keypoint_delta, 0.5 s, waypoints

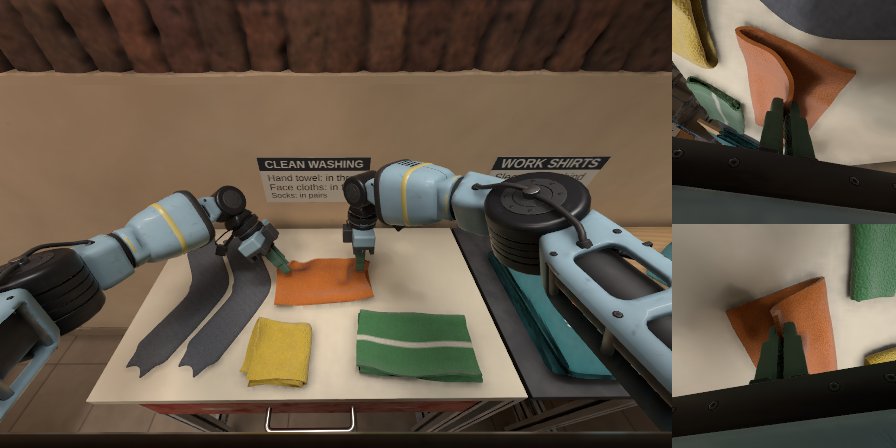R 60 532 403, -1 97 -23, 2 -23 -97, 3. L -129 531 394, 58 77 -26, 1 32 95, 4. Base. Head 0 44. Camera 1410, 0 69 72, 100 0 0

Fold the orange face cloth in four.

R500528520499509542500494467 L500527519499513542499491469 B500499500
